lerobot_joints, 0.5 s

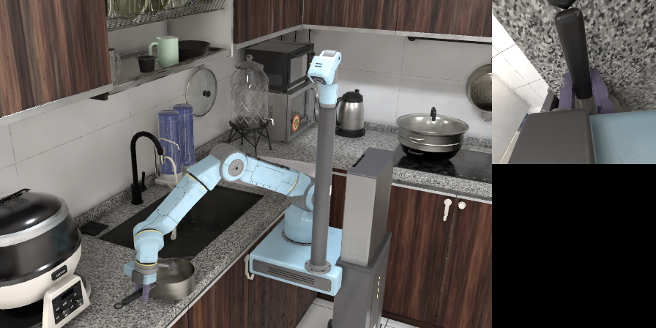R joints -66 55 -5 75 -2 47 -34, 347 593 46, 4 17 -98, 98 -20 0, 22. Torso joints 581. Base. Camera -548 1686 1032, 42 -83 -37, -89 -45 0
{"j1.pos": -66.3, "j2.pos": 54.9, "j3.pos": -5.1, "j4.pos": 75.3, "j5.pos": -2.2, "j6.pos": 47.2, "j7.pos": -34.4, "grip.pos": 30, "t1.pos": 580.8, "forward.pos": 0.0, "left.pos": 0.0, "turn_left.pos": 0.0}

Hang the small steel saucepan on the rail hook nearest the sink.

{"j1.pos": -63.6, "j2.pos": 49.3, "j3.pos": -1.6, "j4.pos": 83.3, "j5.pos": 2.6, "j6.pos": 35.4, "j7.pos": -34.2, "grip.pos": 0, "t1.pos": 580.9, "forward.pos": 0.0, "left.pos": 0.0, "turn_left.pos": 0.0}
